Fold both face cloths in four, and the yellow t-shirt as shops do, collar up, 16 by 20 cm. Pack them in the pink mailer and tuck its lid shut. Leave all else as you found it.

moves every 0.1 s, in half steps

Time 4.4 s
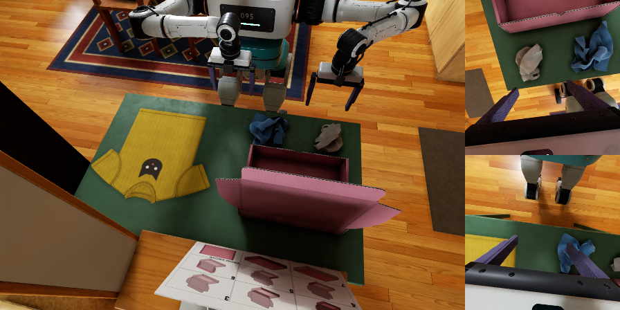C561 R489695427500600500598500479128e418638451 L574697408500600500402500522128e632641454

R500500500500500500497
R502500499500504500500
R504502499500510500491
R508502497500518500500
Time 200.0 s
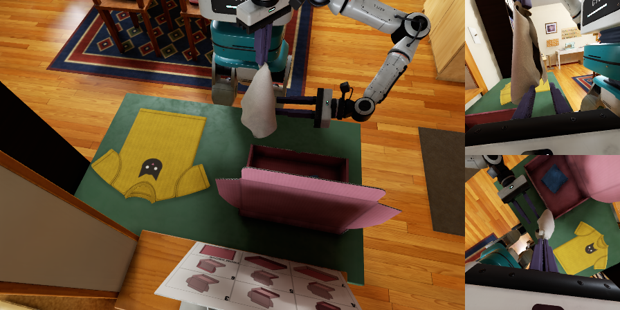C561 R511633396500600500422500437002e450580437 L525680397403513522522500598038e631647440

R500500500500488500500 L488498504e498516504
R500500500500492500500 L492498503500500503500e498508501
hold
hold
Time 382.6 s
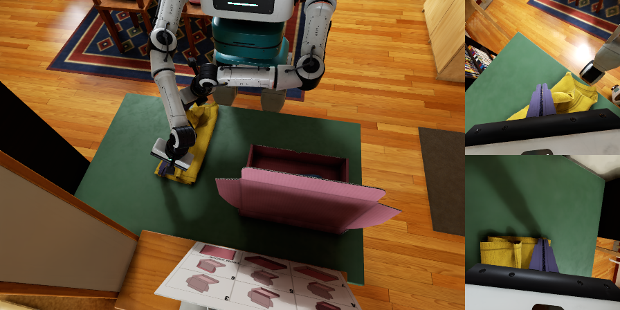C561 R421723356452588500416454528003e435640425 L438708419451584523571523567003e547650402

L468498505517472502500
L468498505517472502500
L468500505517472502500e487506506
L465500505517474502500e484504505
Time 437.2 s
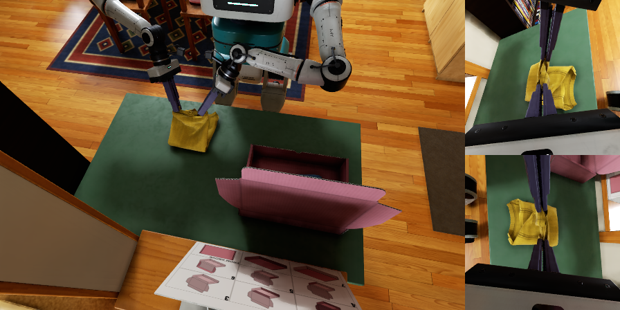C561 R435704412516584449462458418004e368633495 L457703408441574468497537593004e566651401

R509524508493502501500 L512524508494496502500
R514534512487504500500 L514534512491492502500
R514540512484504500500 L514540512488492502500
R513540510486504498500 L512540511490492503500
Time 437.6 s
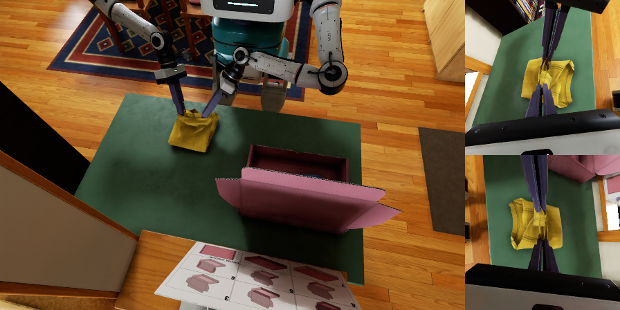C561 R438711415515579441460450423004e368636496 L460710410442571461491543590004e567658403

R509532505490504497500 L509532508491494502500
R505522503493502498500 L507524505493496501500
R504512502 L503514500
hold
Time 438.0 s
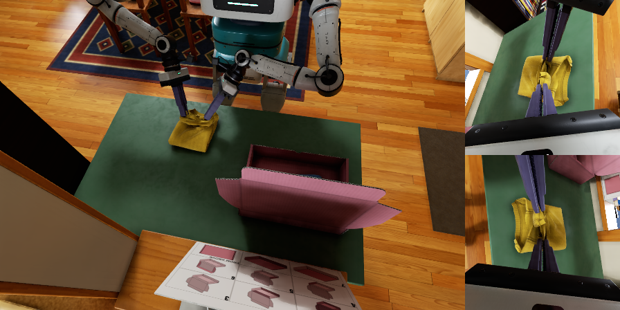C561 R439716416515577438458448425004e369640496 L461715411442569456489546588004e567663406

hold
hold
R497500500500502500510 L500500500500500500510
R497500500500502500516 L503500500500500500516
R501498502 L501498502501500502500
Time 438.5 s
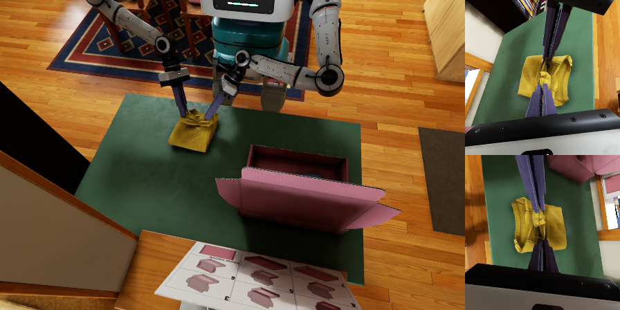C561 R439716416515577438458448426004e369640496 L461715411442569457489546588004e567663406

R501496504502500499522 L501498504503500500522
R501496507503498498500 L502498509503502500500
R502498509504498499500 L503496510503502500500
L502498506502502499500e499492496
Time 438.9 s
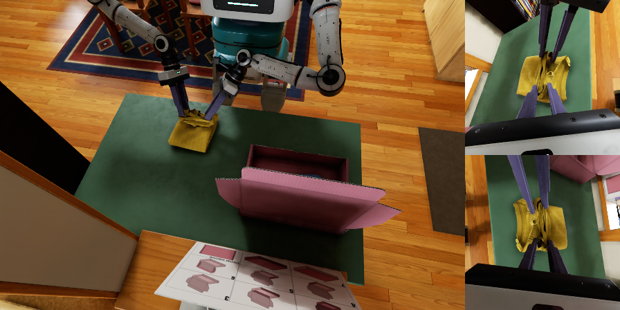C561 R439715417516578439458450424026e368639497 L462714412441569458490545589026e568663406

Le496490495
hold
hold
hold
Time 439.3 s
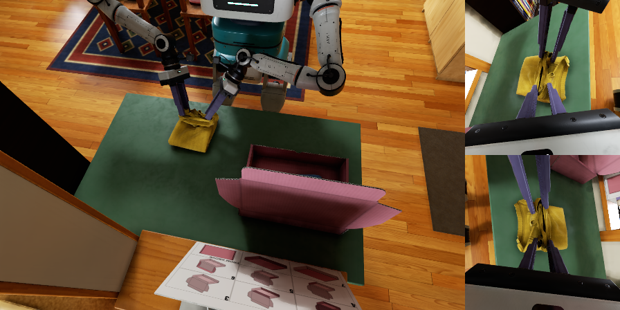C561 R439715417516578440458450424026e369639497 L462714412442570459490544589026e567662405

R501500507503498498500 L499500506504502499500
R503500513508496494504 L501498514509506498504
R506498523515492490500 L504496525513510497500
R508496532518490488500 L508498532519512495500
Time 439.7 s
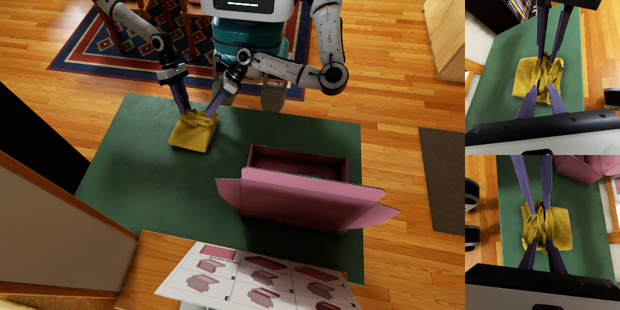C561 R440715421523582447459459418026e368637500 L462714416441574468496537593030e569660404

R507494535520490487500 L509498534521514494500
R507494535521490488500 L506494533519514495500
R504492525517492492500 L506492526518510496500
R502490516512494496500 L506490513513508497500
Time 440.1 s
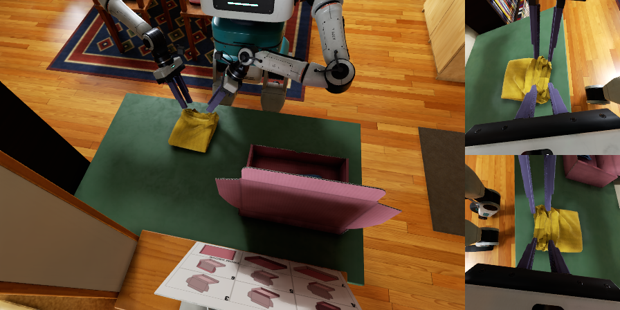C561 R441713427532586460462473411030e368634504 L464712423441579483505524597030e571656403

R499486511510494500500 L506484508509506498500
R496480508510496500500 L508478507506506498500
R493474508510496500500 L509474505509506498500
R492470506508496501500 L510470503509506498500
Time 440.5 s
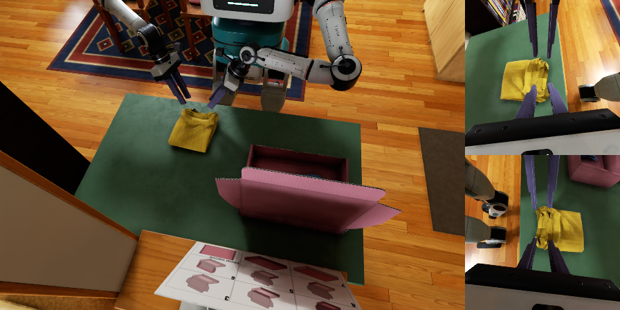C561 R440708429533589468465480408030e368632505 L466707424442581491510518598030e574651402

R491468505507496499500 L510468500506504498500
R491470505507496499500 L510470500506504498500
R492478503506498501500 L507478499
R496486501 L506486498503502500500
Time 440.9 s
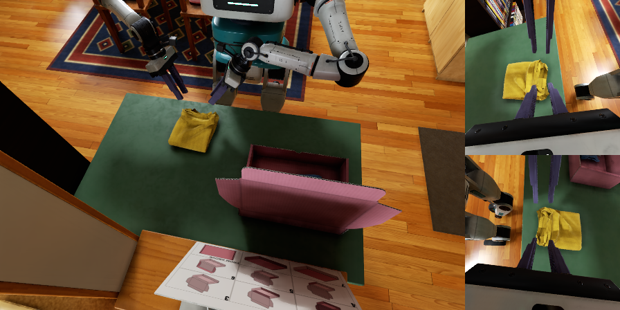C561 R438702430534590472467484407030e368631506 L467702424442582495513515598030e576646401

R497492500502500499500 L503492500
hold
hold
hold
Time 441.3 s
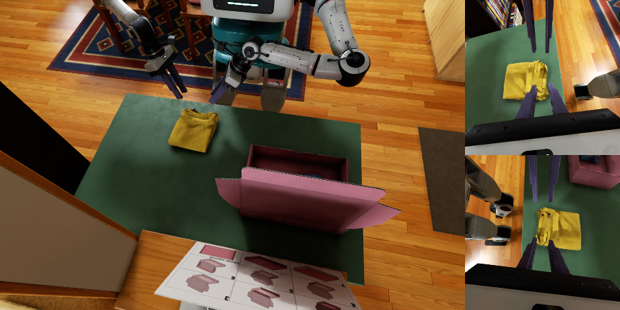C561 R438702430534590473467484407030e368631506 L468701424442582496513514598030e577646401

R498502488503498500497 L496502488502502499497e498488497
R499502476506498501500 L490502475504504499491
R496504457508496501500e500494442 L485502458506504498500e503494498
R495504445510496500500 L481504447509506498490e493492498
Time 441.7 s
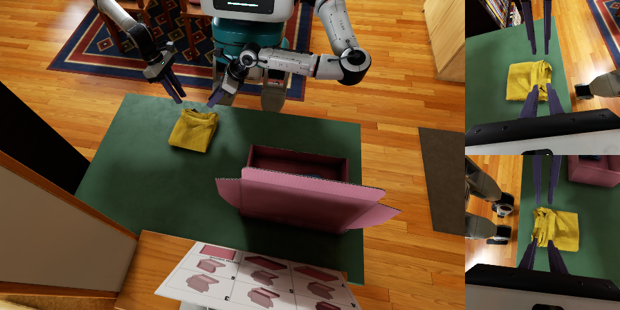C561 R437702423535591478469489405027e368631499 L465701417443582500516510598015e577644400

R493508439511496501488 L478508443510508497500
R492512442511496501483 L479510445510508497496
R494514444511494501500 L479514448509506498500
R494516444511494501500 L481518447509506498500
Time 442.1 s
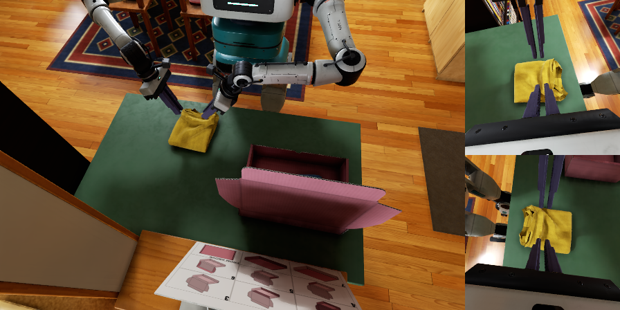C561 R436705411535593488473498404010e370631482 L461704405445583510522502598011e573643400

R494526444513496500500 L481526447512508498500
R495536445513496500500 L485534448512508498497
R496542460511496501500 L487544462509506498500
R496546475508496501503 L491548476506504498500
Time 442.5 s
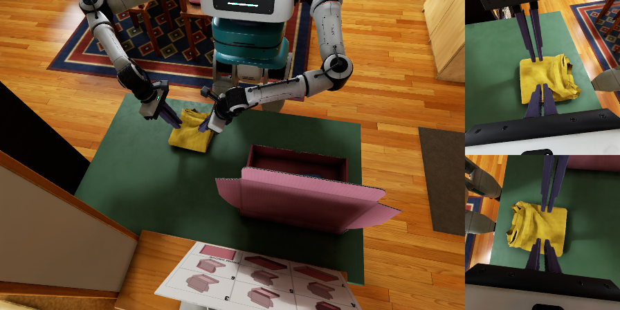C561 R435713400535594499477508403010e376634467 L457712395448583520527493596006e566649400

R497550487 L497550490
R499550496e507514489 L501550494500500500500
R499540498498502501495 L500540497
R499526498 L500526497e496504501
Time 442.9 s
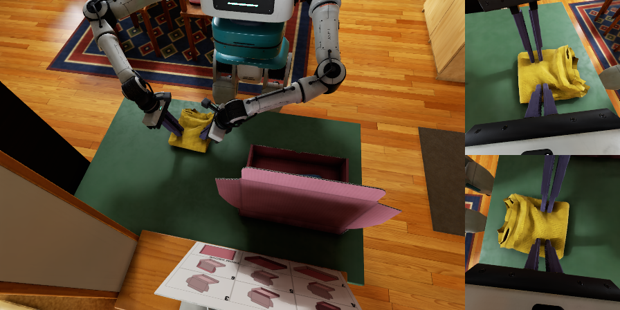C561 R435722399535594500477508403013e378637464 L457722394448582522528492596006e563655402

R500512500 L500514500e497498500
hold
hold
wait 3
R500504500
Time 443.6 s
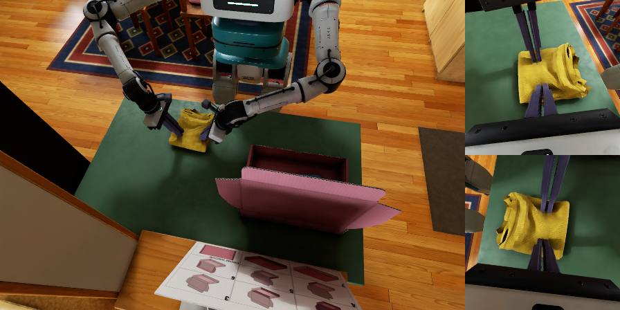C561 R435723399535594499476508403005e378638464 L457722394448582521528493596006e563654402

R500506500 L502504499
hold
R498506501 L500506500
hold
R498508501
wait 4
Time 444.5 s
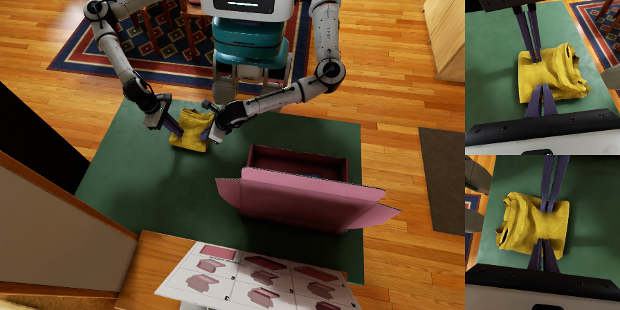C561 R435724399535594499476507403005e378638464 L457722394447582521528493596006e563654402

R500508503503500500510 L501506502499500498510
hold
R498506501
L502506499502500499500
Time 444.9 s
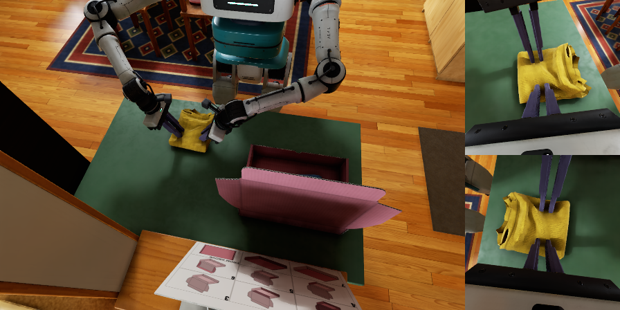C561 R435724399535594500476508403015e378638463 L457722394448583521528493596015e563654402

R499508498
L500506500
R500506503500500500511 L502504503500500500510
R501506507 L503506508
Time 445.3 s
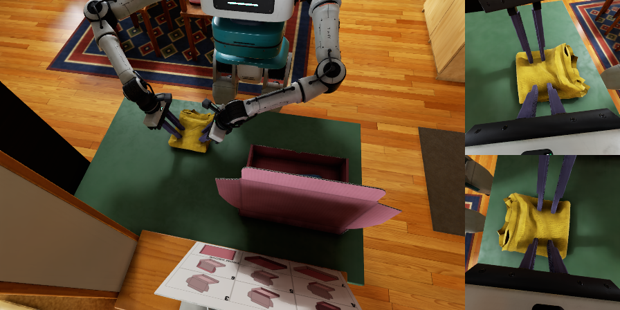C561 R435723400535594499477508403025e378638463 L457722395447582521528493596025e563654402

R502506509500500500511 L503506510500500497511
R502506512 L504506512
R502508512501500502510 L504506512502500499510
R503508513 L506504513
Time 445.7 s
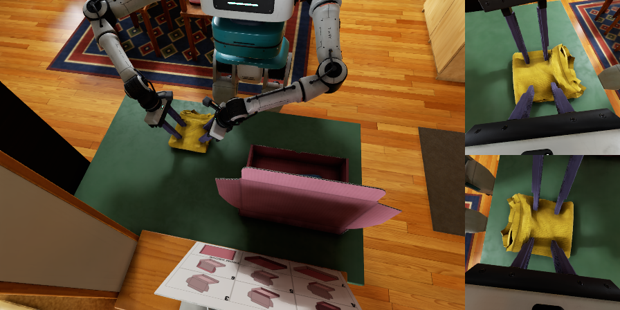C561 R436723402535594499477507403045e377638465 L458722397448582521527493596045e564654402

R500506513500500500510 L504506512500500500510
R501506514502500499500 L503506513
R503508513503500500511 L504504512502500499510
R503506513 L506504513
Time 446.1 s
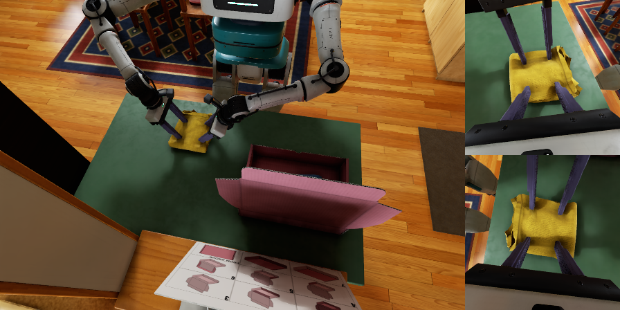C561 R436723404535594499477507403065e376637467 L458722399447582521528494596065e566654402

R503508513503500500510 L506504511502500499510
R503508513 L504504512
R501506514502500499510 L504504512500500497510
R502508516 L504504515
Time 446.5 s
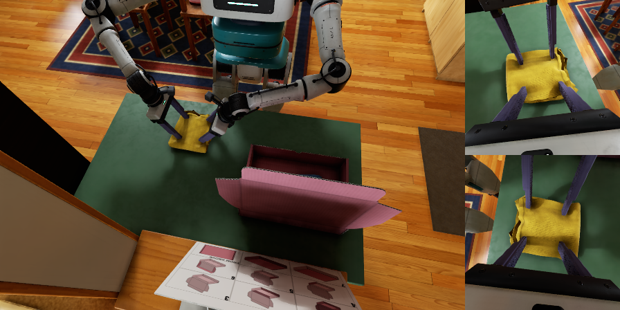C561 R437723407535594498477507403085e375637468 L459722401447583520527494596085e567654402

R503508513503500500511 L504504512502500499510
R501506514 L504504512
R501508514503500500510 L504504512502500499510
R501506514 L506504513
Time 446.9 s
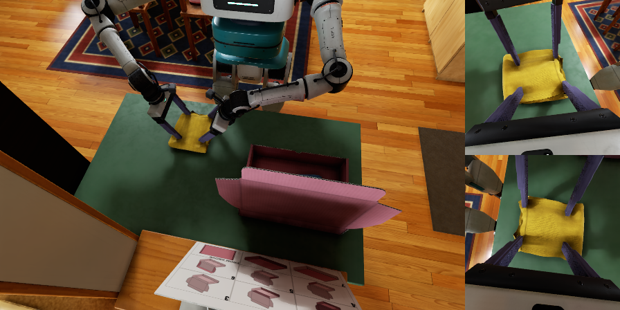C561 R437723409535594498477506403105e375637470 L460722404447583520528494596105e568654402

R501506514 L504506512
R504506515504500499500 L504506512
R503506513 L504504512
hold
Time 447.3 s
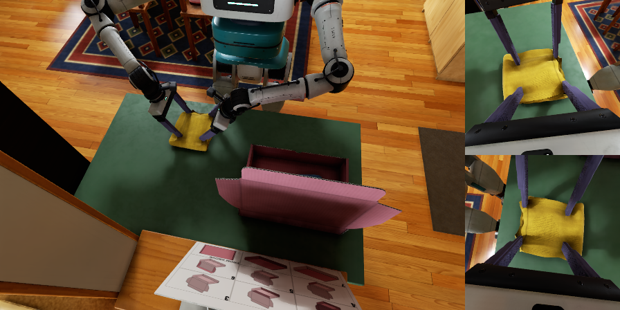C561 R438723411535594498477507403105e374637471 L460722406447583520528494596105e569654402

R501508504
L502506503
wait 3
R499494506 L502490503
R499478506504500499497 L501474502503500498493
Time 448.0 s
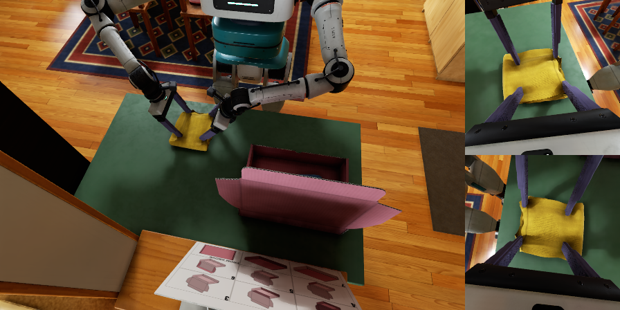C561 R438722411535594498477507403105e374637472 L461721406447583520528494596105e569654402

R497458502502500499500 L497460500502500496500
R490446503497500500490 L493452495499500493480
R472448510496502498491 L485456481498500488500
R452454520495502497495 L475468466497500487466
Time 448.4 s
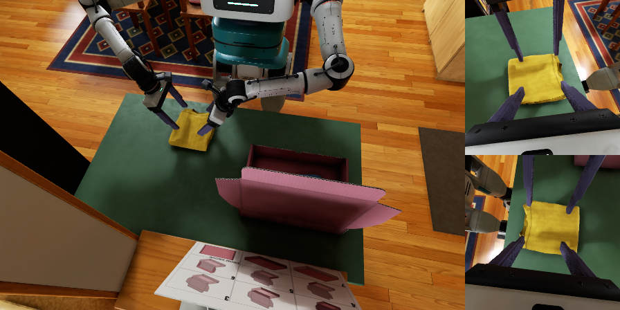C561 R435712412535594497476506403095e372633477 L459712404452585520527493596086e566648400

R437462524493500498500 L466478458497500487500
R433466528493500498490 L461486454496498485486
R434470527 L461496454495498481500
R437474524500500500496 L465508459494498479488
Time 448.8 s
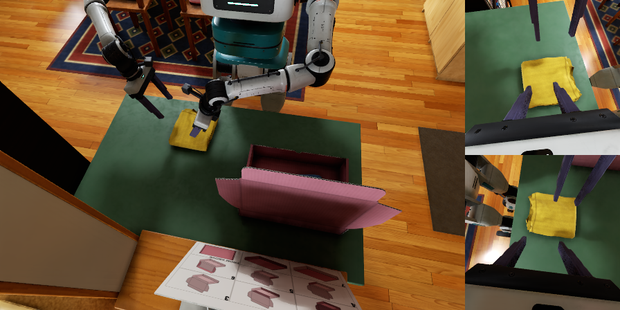C561 R421704418537593492476502403085e368631493 L451709394462591518526491596057e549643400

R443480522500500500500 L467516462494498479500
R449484520 L471522467494498479495
R461490515 L479518476494498487500
R475494510 L486514486495498491500
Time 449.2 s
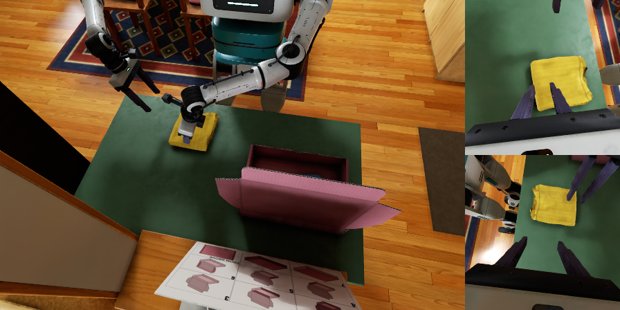C561 R409701422537593492476501403081e368630501 L445712388475596515524491597040e531641405

R489496506 L495508491
L498502497
hold
hold
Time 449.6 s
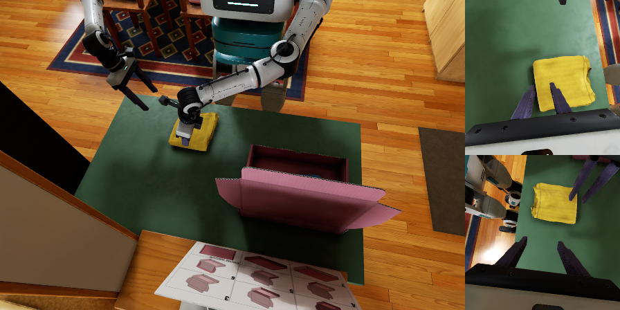C561 R408700423537593492476502403081e368630502 L444713387477596514523492597040e528641407

L499514496503502500500
L499528493506502501500
L499532496
L499532498503502500500
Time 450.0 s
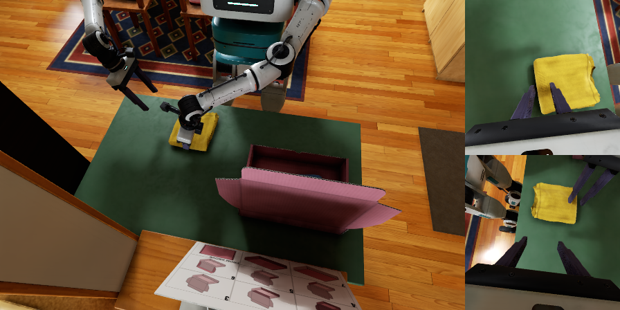C561 R408700423537593492476502403081e368630502 L444719386477596517524489596040e526644409

L500532500
L500532500
L500520497
hold
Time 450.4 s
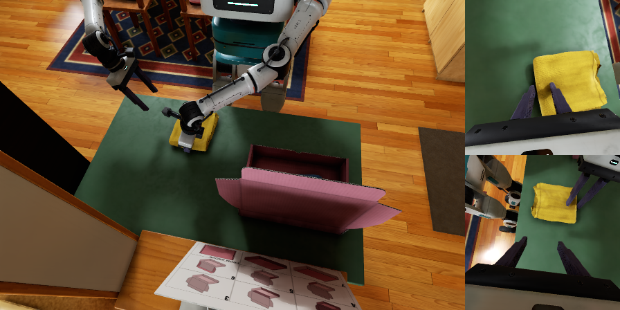C561 R408700423537593492476502403081e368630502 L444724386477596518525488596040e523647411

L502502499
hold
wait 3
L500504500
hold
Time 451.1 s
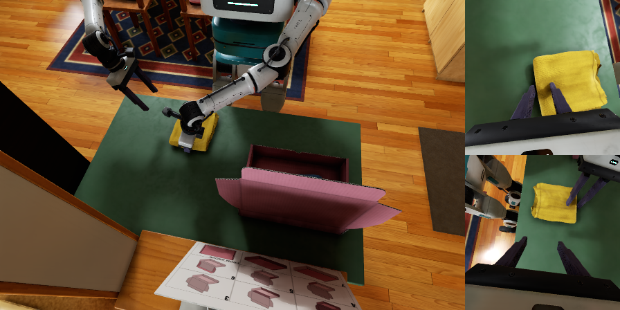C561 R408700423537593492476502403081e368630501 L444724386477596518524488596040e524647411

L500504500
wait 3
L500504500499500498495
L501504502
L501504504500500500490
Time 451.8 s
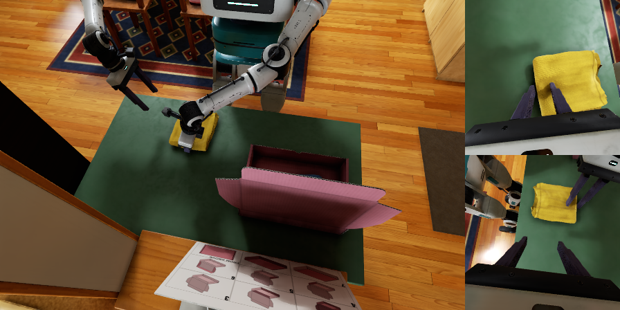C561 R408700423537593492476502403081e368630501 L444724386478596517524488596040e523647411

L501504504
L501504504498500501494
L501506504
L501504504500500500495
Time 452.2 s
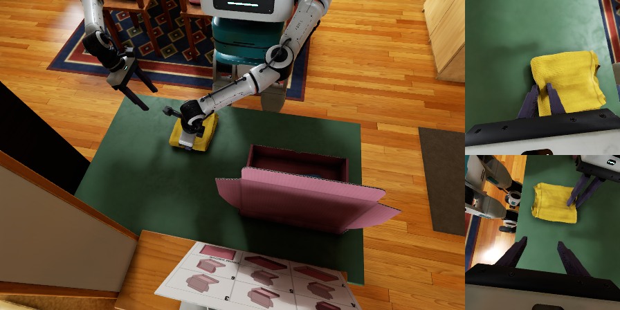C561 R408700423537593492476502403081e368630501 L444724387477596517524489596024e525647410

L502504506
L502506506500500500494
L501506507
L502506509500500497492
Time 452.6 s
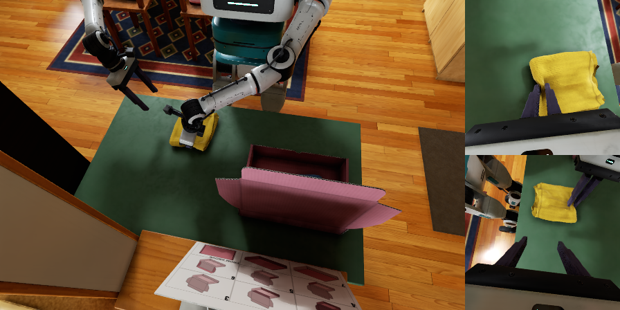C561 R408700423537593492476502403081e368630501 L445724388477596517524489596015e526647409

L502506512502500499493
L502506509500500500500
L501504507
L501504504
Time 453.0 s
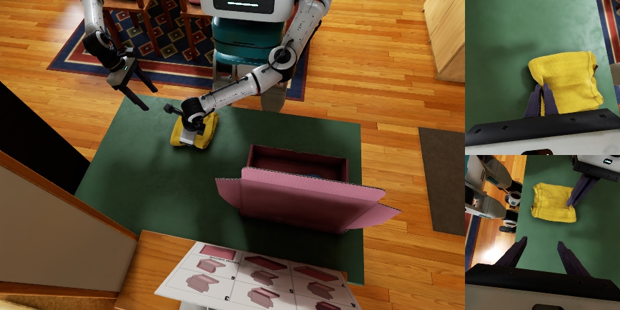C561 R408700423537593492476502403081e368630501 L445724389477596517524489596008e527647409

hold
hold
hold
L501494502
L501486504
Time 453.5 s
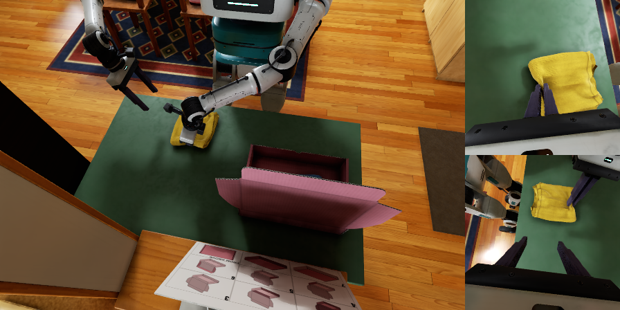C561 R408700423537593492476502403081e368630502 L445723389477596517524489596008e528647408

L502474509
L503460510
L505452509
L505452509
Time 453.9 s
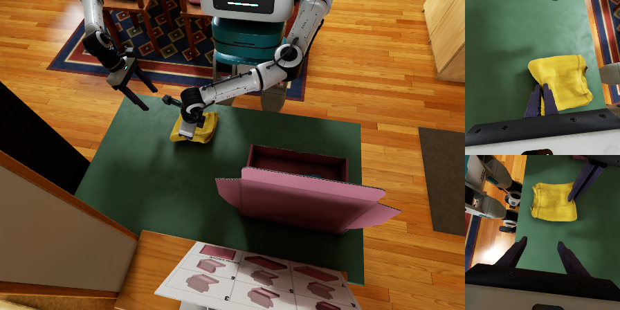C561 R408700423537593492476502403081e368630502 L446716391477596517524489596008e531644406

L507454512500500500500
L508456514497500500500
L510456513
L510456513498502501500e521470488
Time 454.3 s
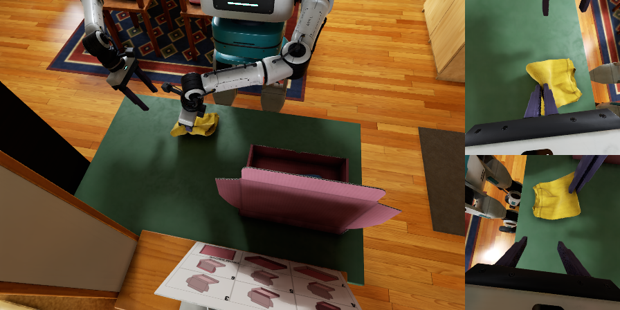C561 R408700423537593492476502403081e368630502 L448704394477596515524491597008e535639403

L511456514498502501500
L513456513
L513456513497500500500
L514456512
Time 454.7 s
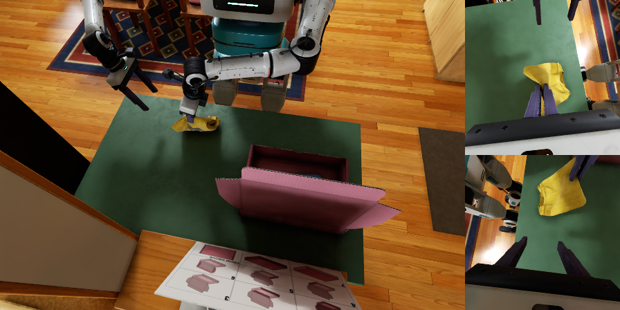C561 R408700423537593492476502403081e368630502 L450695396477596512524493597008e540633401

L516456510497500500500
L519458508496500501500
L520458509
L522458508498500501500
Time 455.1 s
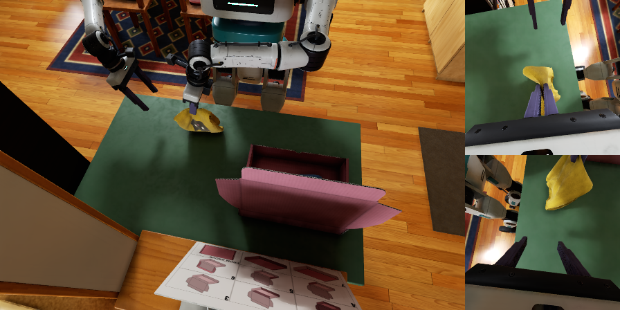C561 R408700423537593492476502403081e368630502 L455685398476596510524496597008e545628400

L522458505496500501500
L524460501
L523460500497500500500
L525464496e522474498
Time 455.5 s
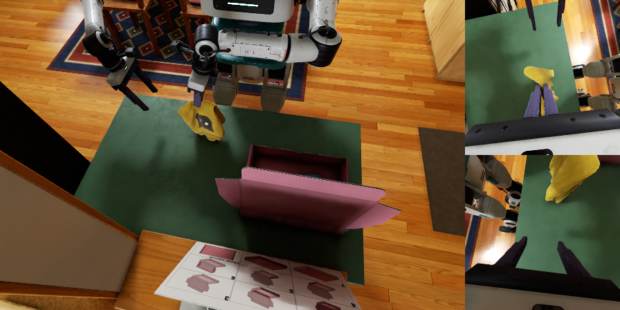C561 R408700423537593492476502403081e368630502 L460677399475597507524499597008e550624399

L526464494498500501500
L528464493498500501500
L529464495
L531466494499502498500
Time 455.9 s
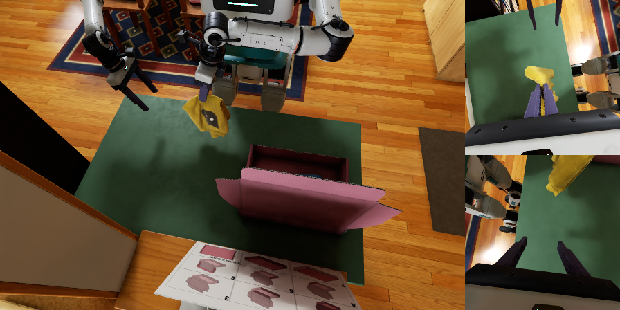C561 R408700423537593492476502403081e368630502 L466669397475597506524501597008e556619398

L535468493
L535468493497500500500
L534472491
L531474494
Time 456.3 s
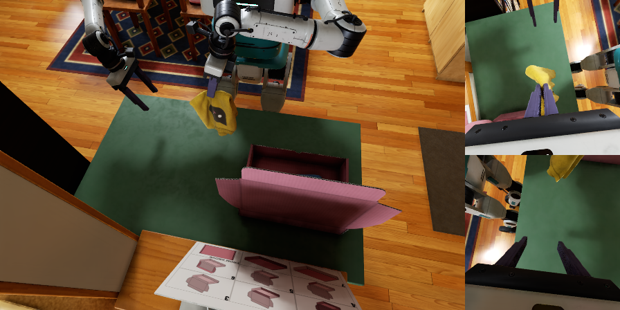C561 R408700423537593492476502403081e368630502 L473662396475597504524502597008e562617398

L522482495500500500500
L515490496
hold
L502498499
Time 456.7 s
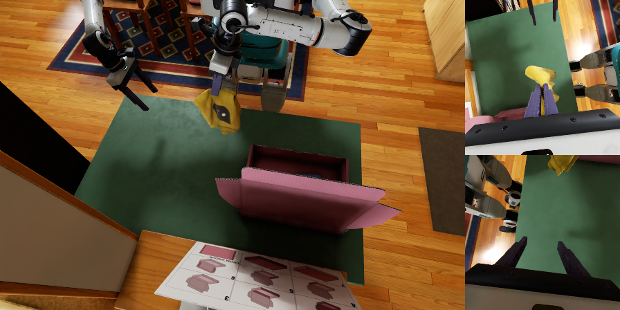C561 R408700423537593492476502403081e368630502 L476660395474597504524502597008e565616399

hold
hold
hold
hold
hold
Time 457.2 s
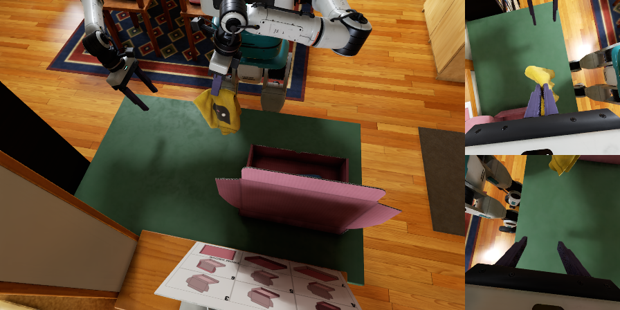C561 R408700423537593492476502403081e368630502 L476660395475597504524502597008e565616399

hold
hold
hold
hold
L510496497498500501500
